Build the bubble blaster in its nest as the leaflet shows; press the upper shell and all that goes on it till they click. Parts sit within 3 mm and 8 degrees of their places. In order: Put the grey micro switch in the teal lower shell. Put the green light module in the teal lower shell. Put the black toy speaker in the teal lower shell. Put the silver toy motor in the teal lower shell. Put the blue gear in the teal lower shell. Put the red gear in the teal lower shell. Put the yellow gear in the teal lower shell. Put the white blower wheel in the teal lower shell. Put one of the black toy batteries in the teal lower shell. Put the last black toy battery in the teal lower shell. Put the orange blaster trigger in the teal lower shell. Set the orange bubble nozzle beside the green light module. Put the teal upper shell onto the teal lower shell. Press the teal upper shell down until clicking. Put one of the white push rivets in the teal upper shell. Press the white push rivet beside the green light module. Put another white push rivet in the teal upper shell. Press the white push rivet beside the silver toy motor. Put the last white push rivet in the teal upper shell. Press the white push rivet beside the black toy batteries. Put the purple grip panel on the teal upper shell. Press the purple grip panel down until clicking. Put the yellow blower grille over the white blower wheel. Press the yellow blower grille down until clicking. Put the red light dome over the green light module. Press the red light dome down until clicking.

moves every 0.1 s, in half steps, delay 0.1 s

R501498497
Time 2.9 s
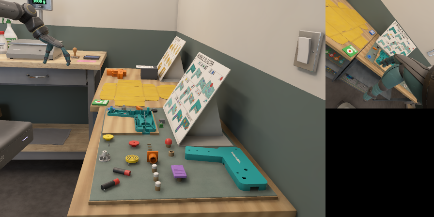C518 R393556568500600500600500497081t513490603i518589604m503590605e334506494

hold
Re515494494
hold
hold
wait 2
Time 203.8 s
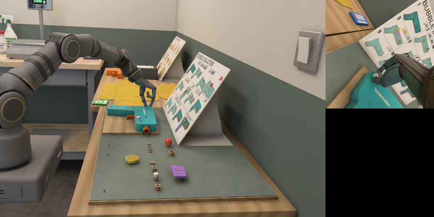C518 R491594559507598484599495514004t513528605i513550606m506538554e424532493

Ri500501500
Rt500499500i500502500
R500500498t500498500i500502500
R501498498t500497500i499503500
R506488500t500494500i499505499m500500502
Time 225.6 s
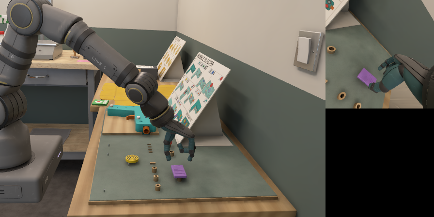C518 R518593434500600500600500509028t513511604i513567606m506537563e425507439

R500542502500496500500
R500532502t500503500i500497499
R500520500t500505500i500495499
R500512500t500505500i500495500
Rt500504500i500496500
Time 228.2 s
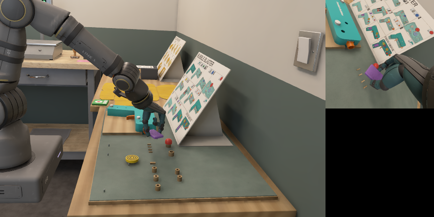C518 R498591478500600500581500558018t513519604i513561605m506537553e414503445

R431494651502450500500
R431494651502450501500
R431494651502450501500
R431494651500448502500
R431494651500448500500
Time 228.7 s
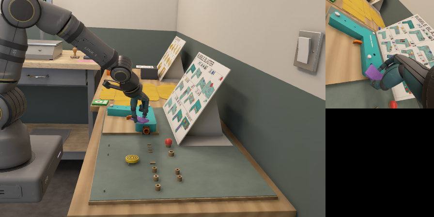C518 R484590507500600500557500582018t513519604i513561605m506537553e415503448

R431494651500448500500
R429494652502450500500
R430494649502450500500
R434496642502452500500
R446508614502460500500
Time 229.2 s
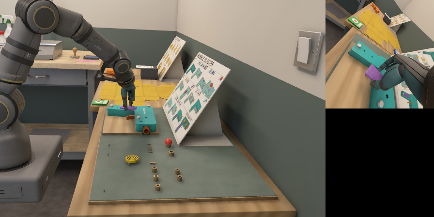C518 R471589536500600500526500596018t513519604i513560605m506537553e422507456

R463520581502472501500
R478522545
R491514521
R498506507500498500500
hold
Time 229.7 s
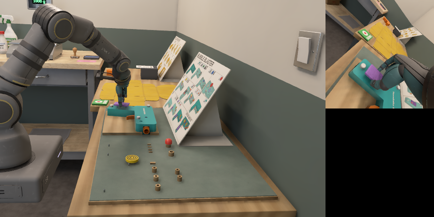C518 R463592552500600500508500600018t513519604i513560605m506537553e429512464

hold
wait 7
R501496496
hold
Rt500510498i501489497m500501499
R500498498
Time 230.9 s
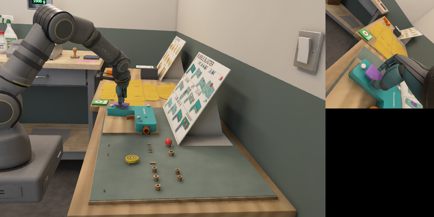C518 R463592552500600500508500600018t513519604i513560605m506537553e429512464

hold
hold
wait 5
R502502500
R502506500500502500500
R502510500
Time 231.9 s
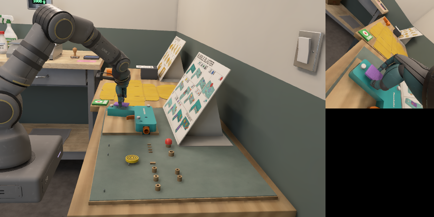C518 R463592552500600500508500600018t513519604i512560605m506538553e429512464

R501512498
hold
hold
hold
hold
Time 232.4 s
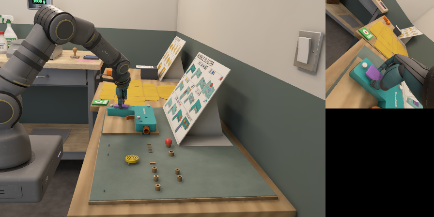C518 R463594552500600500509500600018t513519604i512560605m506538553e429513464

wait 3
Rt500505499i501495499
Rt499500500i500499500
Rt500499500i500501500
Rt500499500i500502500
Rt500498500i500502500
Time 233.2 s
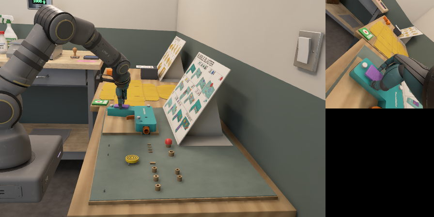C518 R463594552500600500509500600021t512517604i512562605m506538553e429513464

R500494500
R502476508i500501500
R502460518t500498500m500499504
R503472530t501499500m500498506
R505498536m500499507
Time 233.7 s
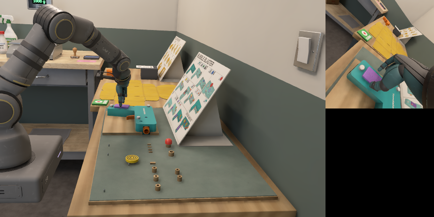C518 R463591554500600500509500600023t512515604i512564605m506537555e429512465

R503522530i500501500m500500505
R502532518m500500504
R502534508502500500500
R500540500
R500540500t500502500
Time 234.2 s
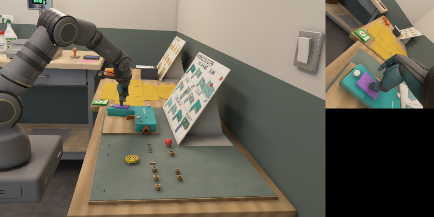C518 R464592558500600500509500600026t513512604i512564605m506536562e430515468

R501540498
Rt500504501
R505502503500500500500t500502501i500501500
R503502503t500502501
hold
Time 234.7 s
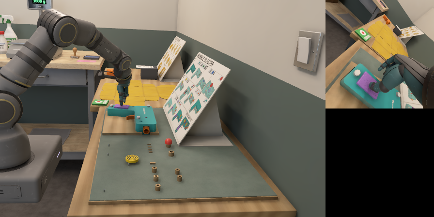C518 R464593558500600498509502600026t513512604i512565605m506536562e430515469

hold
hold
R501502498t499504500
R501500498t499505500
R501498498
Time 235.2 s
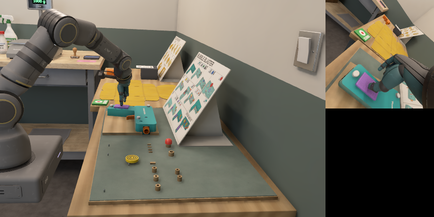C518 R464592559500600499509501600027t513511605i512565605m506536562e430515469

R501498498504498501500t499505500
R501494496t499502500i500502500
R501484481504500501500t499498500i500504500
R505472464
R513472427502506500500t500496500
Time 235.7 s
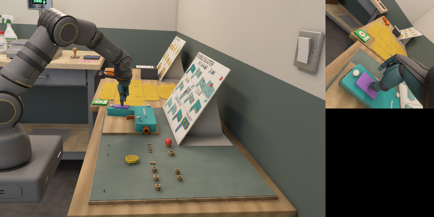C518 R464591558500600500509500600026t512513605i512568605m506536562e430515468

R520480390500508500500t500496500
R525492360500512500500t501497500
R527498345500512500500
R528502338500514500500
R529502336499514502500
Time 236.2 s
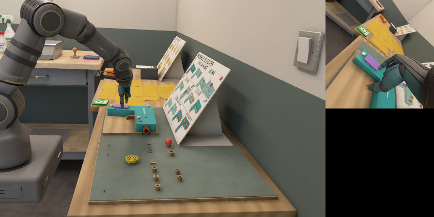C518 R468588536501600501515498599031t513509605i512569605m506536562e425508455

R529502336499514502500
R530502338499514502500
R528502338500514500500
R528500338500514500500
R529500336500514500500
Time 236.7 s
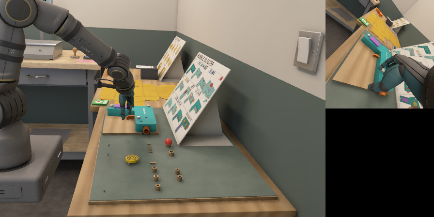C518 R474589505500600501524499597031t513509605i512569605m506536562e413502446

R529500336498512500500
R530502338498512500500
R530502338498512500500
R528502340500514500500
R527502343500514500500
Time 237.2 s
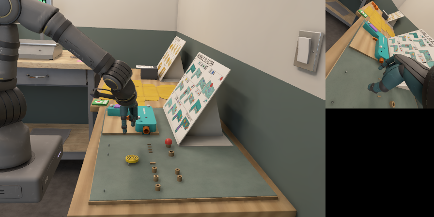C518 R480589474500600501532499595031t513509605i512569605m506536562e408501444

R521512371500512500500
R516524405
R509526444
R505518472498502500500
hold
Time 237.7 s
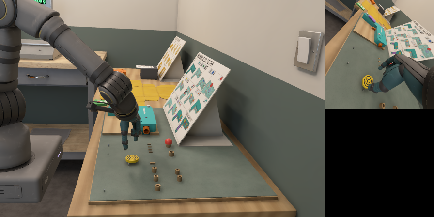C518 R483592454501600502538498593031t513509605i512569605m506536562e411502438

hold
hold
hold
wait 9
R504520501
R507538502
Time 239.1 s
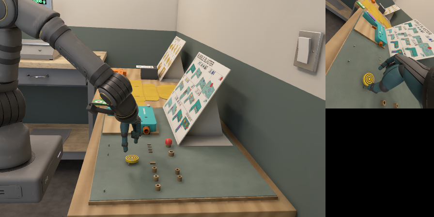C518 R483593453501600501538499592031t513509605i512569605m506536562e412503438

R507552502
R506552500
R502542500
R502532500t500502500i500497501
R500520500t500505500i500495501
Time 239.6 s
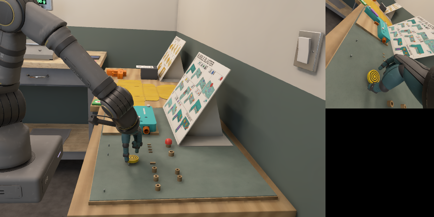C518 R484601453500600501538499592031t513509605i512569605m506536562e417504434

Ri500495500
Rt500504500i500494500
R502502500t500499500i501493500
Ri500494500
Ri500493500
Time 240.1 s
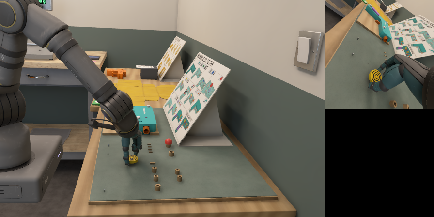C518 R484603453501600501538499592024t513512605i513560606m506536562e418505434

Rt500504499i500497499
Rt500509499i501494498m500500499
Rt500513498i502490497m500500497
hold
Rt499507499i500494499m500500497
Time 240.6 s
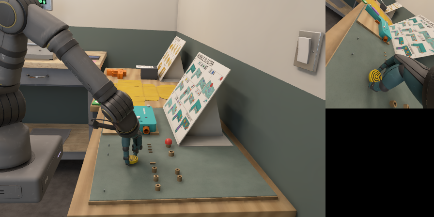C518 R484603453500600501538499592022t514513604i513558605m506536560e419505433

Rt499505499i500496499m500500497
Rt499505500
R500502500
Rm500501499
hold
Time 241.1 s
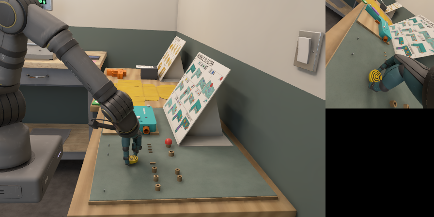C518 R484603453500600501538499592023t513512605i513559605m506536557e419505433

Rt500506499i501494499
Rt500508499i501493499m500500499
Rt500509499i501492499m500500498
Rt500510499i501491498
R502488501t500511498i501489497m500500498
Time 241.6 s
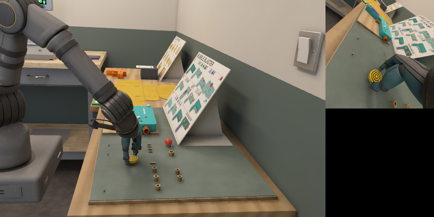C518 R484603453500600501538499592022t513513604i513559605m506537555e419505434

R502466500
R502442508500502500500t500510499i501491498m500501499
R502422518500506500500t500506499i501495499
R506424550500516500500t500505500i501496500m500500501
R511442592500528500500m500499502
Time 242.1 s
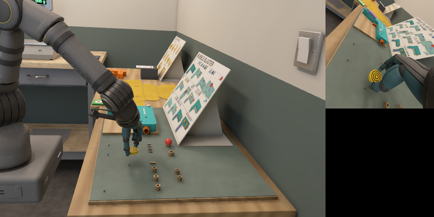C518 R485595455501600501540499592023t513513604i513558605m506538553e415503436

R514466630500540500500
R514484657500548500500i500495499m500500502
R514494665502552500500
R514498665502552500500t500506499i501494498
R515500659502550500500t500508499i501492498m500500499
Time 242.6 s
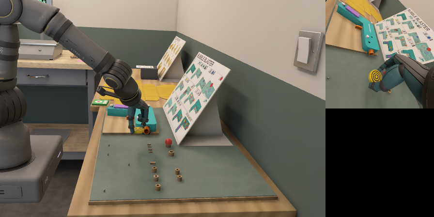C518 R487589480500600500563500578023t513513605i513559606m506537556e408501445

R514498649502546500500t500509499i501491498m500500498
R516496640503542497500t500510499i501490498
R516496638503542497500t500512498m500500498
R514498641503542497500
R514502637503542497500e531524589
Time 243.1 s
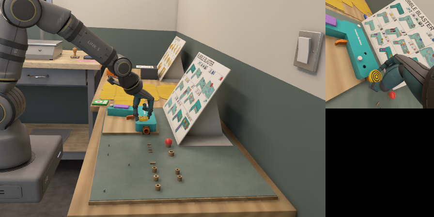C518 R489589507499600500583501556022t512513604i513558605m506537554e413503450

R512514613501536496500t501511498i502489497
R508524582501526496500
R505522546t501509499i501490498
R503514522501508498500t501506500i500494499
R501504506t501504500i500496499m500500501
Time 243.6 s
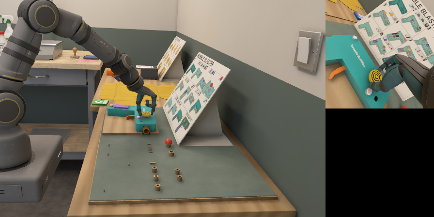C518 R491593526501600500592499540022t513513604i513558605m506537553e418507464

Rm500500502
Rt500505499
hold
hold
hold
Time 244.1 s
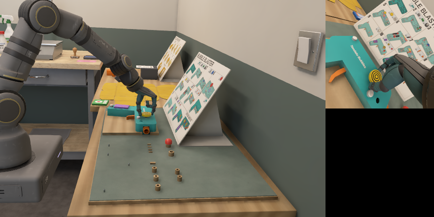C518 R491593526501600501592498539023t513513604i513559605m506537555e418508465

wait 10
R501500496
R501502496
R501506496
R501508498
R501508498
hold
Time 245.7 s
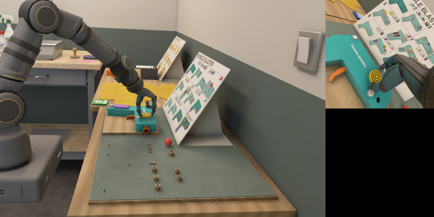C518 R491594526501600501592498539023t513513604i513559605m506537555e419508466

hold
Rt501506500i501494499m500500501
Rt501507500i501493499
Rt501508499i501492498m500500499
Rt500509499i501491498m500500498
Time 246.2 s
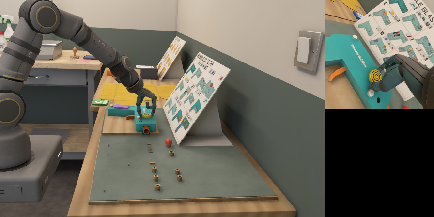C518 R491594526501600501592498539022t513513604i513559605m506537556e419508466

Rt500510499i501490498
Rt500511499i501489498m500500498
hold
hold
Rt500507499i501493498
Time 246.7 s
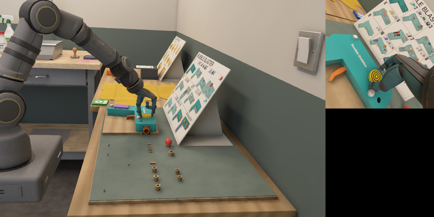C518 R491594526501600501592499539022t514513605i513558605m506537553e419508466

Rt500504499i501496499
Rt500501500i500498500
R499500496t500499500i500500501
R497500497i500501500
R495500495t499498500i500502500
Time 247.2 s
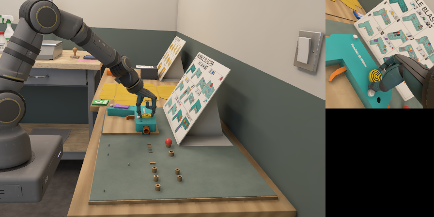C518 R491594526501600501592498539023t515512604i512559606m506537553e419508466

R495500495t499497500i500502499
R497498495t498494500i500506500m500500502
R499482496t498493500i501507499m500500505
R504466499t497492500i500505500
R522460507t496492500i500502500m499500505
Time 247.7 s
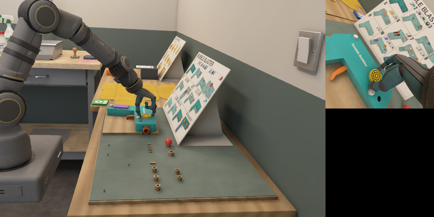C518 R490593526501600501592499539028t515511604i513567605m506537556e418507465

R540470513t496495500m499500505
R541494517t499502500i500499500m500499504
R532516513500500502500t500505500
R518530506t501506500m500500501
R509534502
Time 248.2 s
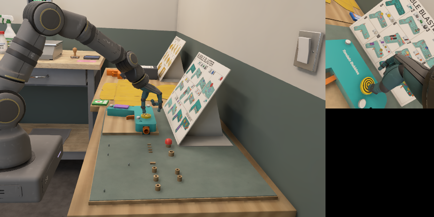C518 R496591528501600500592499539030t512509605i513567605m505536562e421509466

R504536499
R500542498
R501542498t501503500
Rt502504500
Rt502504501
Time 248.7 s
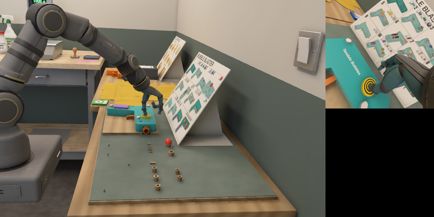C518 R496593528500600501592500539030t511510603i513567605m505537562e423510467

R503540497t503504501
Rt503504502
Rt503505502
R503534497t504505502
R503516497
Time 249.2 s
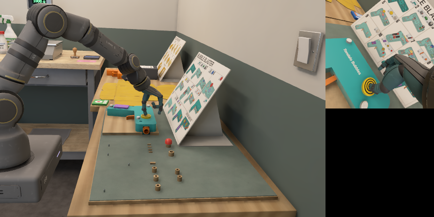C518 R496593528498600501592501539029t511510604i513567605m505537562e424511467

R504496493t503504501i500497500
R509480479500504494500t502505501i500496500
R516468457500508494500t501505500i500496500
R531466416500514494500t499503500i500497500
R542474378501520496500t500507499i501492499m500500499
